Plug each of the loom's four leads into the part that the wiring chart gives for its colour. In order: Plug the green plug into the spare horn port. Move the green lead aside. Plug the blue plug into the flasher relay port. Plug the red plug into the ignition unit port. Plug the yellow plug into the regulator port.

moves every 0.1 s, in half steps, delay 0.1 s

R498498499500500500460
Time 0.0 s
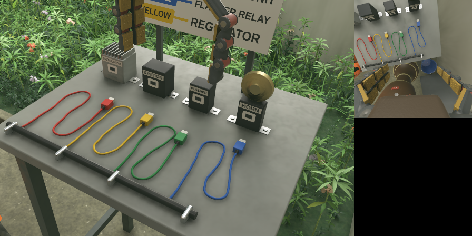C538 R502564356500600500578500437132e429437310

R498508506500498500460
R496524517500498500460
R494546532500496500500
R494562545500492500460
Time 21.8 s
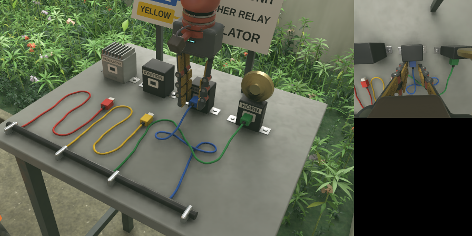C538 R516617413500600501586500450033e461479355

R477464486
R462466489499500502500
R443476500
R423488511497498500500
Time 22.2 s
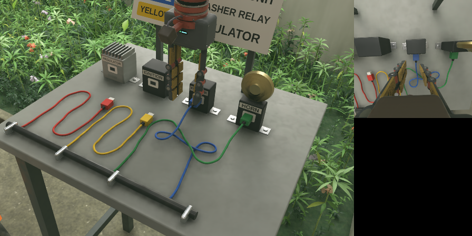C538 R509611411500600500586500450039e456473353

R406494516500496500500
R395496517500494500500
R393496513500492500500
R392498514500492500500
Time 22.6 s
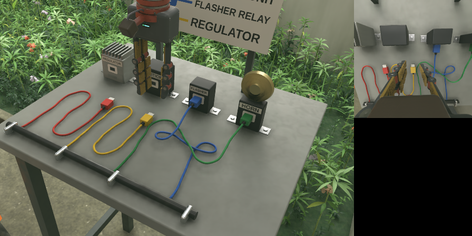C538 R488611415501600500588499453039e445467355

R398502514502492501500
R403508513500492503500
R419512510
R440512507500496503500
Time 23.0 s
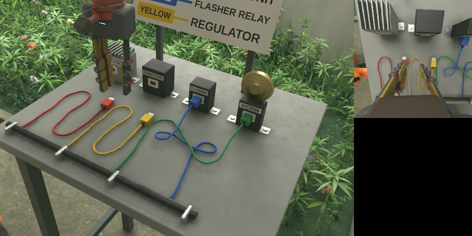C538 R469613418501600500591499458039e435465357

R465508502
R484502500
R497498497
hold
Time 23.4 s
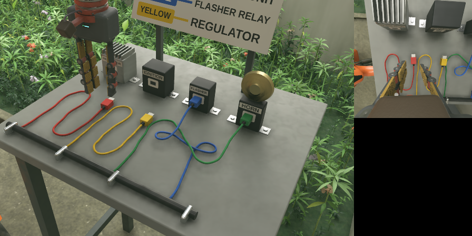C538 R464615419500600500591500459039e433466358

hold
hold
R501510496500500500491
R502524494500502500500
R501536493
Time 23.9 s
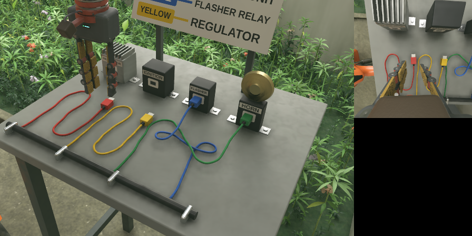C538 R464616419500600500591500458039e434467359

R501536496
R499532494
R499524494
R500510497501500498500
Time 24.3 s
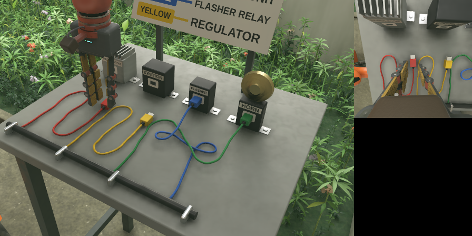C538 R464624418500600500591500458030e435471362

hold
hold
R501496498500500500469
hold
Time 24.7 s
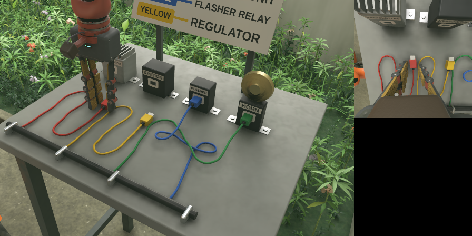C538 R464625418500600500591500458030e435472362

hold
hold
hold
hold
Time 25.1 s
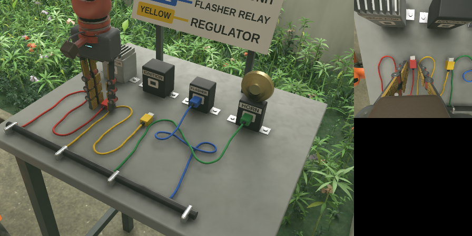C538 R464625418500600500591500458025e435472362

hold
hold
hold
hold
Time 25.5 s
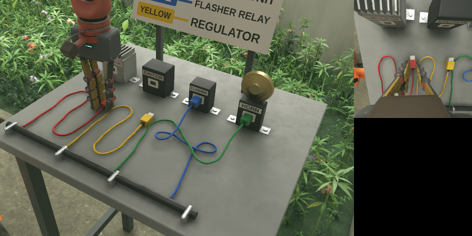C538 R464625418500600500591500458019e435472362

hold
hold
R504480498
R511466499
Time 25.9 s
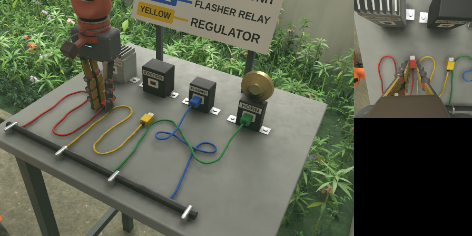C538 R464625418500600500591500458018e435471362

R520460501
R526468500500502500500
R536476504500506500500
R543484507500508500500
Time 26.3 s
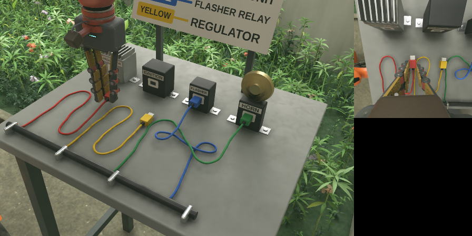C538 R468618419500600500590500457018e437469360

R553490508500510500500
R560496509500510500500
R557498506501510498500
R547498505501506498500
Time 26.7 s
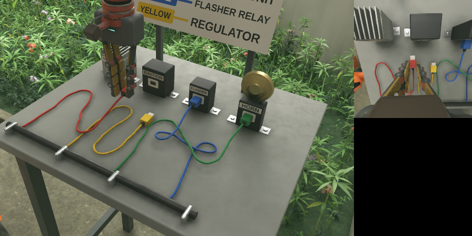C538 R480617421500600500587500451018e443472360

R526496500
hold
hold
hold
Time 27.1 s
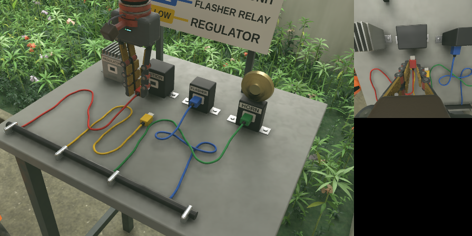C538 R484617422500600500586500449018e444473360

R506498505
R514500511500498500500
R514500514
R513498513
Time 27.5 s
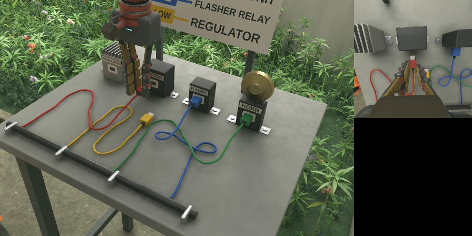C538 R486618423500600500587500450018e445474362

R510494510
R508494509
R506496508
R506498508500498500500
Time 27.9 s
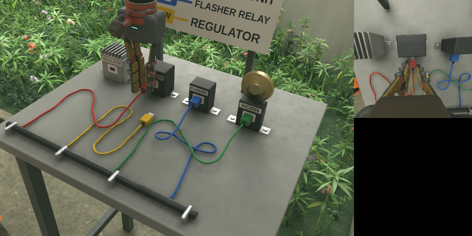C538 R488617426500600500587500450018e446476363

R507496511
R510496513503500500500
R510496516
R512494517
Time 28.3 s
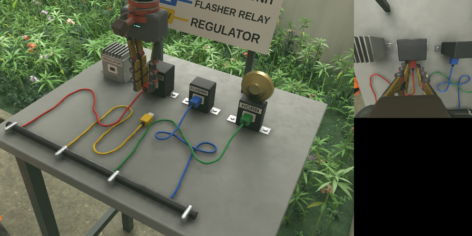C538 R489618428500600499587500451018e447477364

R513494519
R515494523
R511494515505500497500
hold
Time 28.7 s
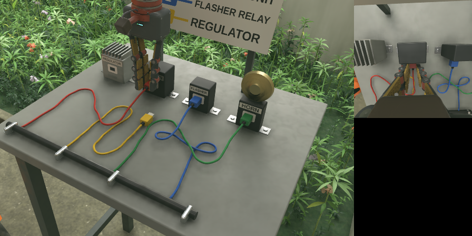C538 R489618429499600498587500451018e447479365

hold
R503496503504502498500
R496496492
hold
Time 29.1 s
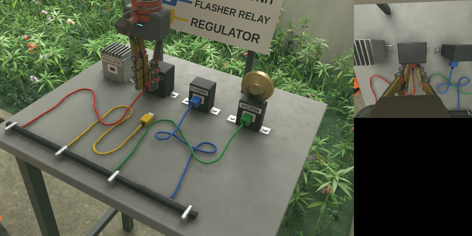C538 R489618429499600499587500451018e447479365

R498496493
hold
R498496496500500500500
hold
